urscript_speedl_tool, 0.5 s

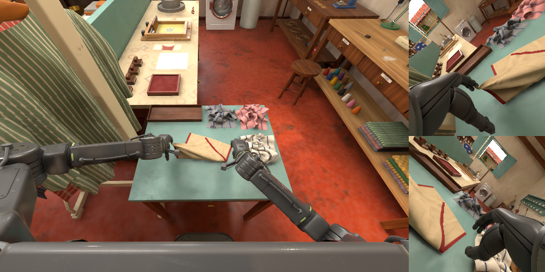R 133 623 360, 0 96 27, 0 -27 96, 36, tips 12 15 104, 20 63 105, 5 64 105, -8 34 56, -18 33 50. L -157 611 362, 0 100 0, -1 0 -100, 75, tips 12 5 105, 20 -83 106, 5 -83 105, -8 -34 55, -18 -33 50. Base. Head 0 54. Camera 1500, 0 81 58, 100 0 0

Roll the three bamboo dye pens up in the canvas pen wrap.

speedl(in_tool([-0.002, 0.002, -0.003, 0.00, 0.00, 0.00]), a=5) # right
rq_move(143) # right
set_thumb([0.000, 0.000, 0.000]) # right
set_index([0.000, 0.000, 0.000]) # right
set_middle([0.000, 0.000, 0.000]) # right
set_ring([0.000, 0.000, 0.000]) # right
set_little([0.000, 0.000, 0.000]) # right
speedl(in_tool([0.000, 0.000, -0.003, 0.00, 0.00, 0.00]), a=5) # left
rq_move(17) # left
set_thumb([0.000, 0.000, 0.000]) # left
set_index([0.000, 0.000, 0.000]) # left
set_middle([0.000, 0.000, 0.000]) # left
set_ring([0.000, 0.000, 0.000]) # left
set_little([0.000, 0.000, 0.000]) # left
set_base([0.000, 0.000, 0.000])
set_head([0.00, 0.00])
